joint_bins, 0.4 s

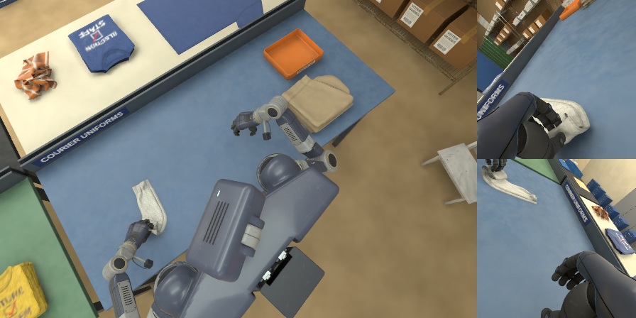R joints 106 55 -71 118 86 -90 -33, 333 -345 973, 0 0 -100, 79 61 0, 44, tips 15 17 124, 21 76 125, 4 76 125, -13 77 122, -28 79 109. L joints 95 65 -111 107 98 -47 -60, 373 236 848, 10 -13 -99, -49 86 -16, 3, tips 17 -42 121, 21 -60 125, 4 -60 124, -13 -57 122, -28 -58 109. Torso joints 581. Base. Camera 17 27 2016, 23 -24 -94, -74 -67 -1

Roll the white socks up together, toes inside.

128 129 129 128 129 128 128 117 128 128 128 128 128 128 128 128 128 128 128 128 128 128 128 88 160 130 143 84 129 219 0 128 128 128 128 128 128 128 128 128 128 128 128 128 129 128 127 128 128 128
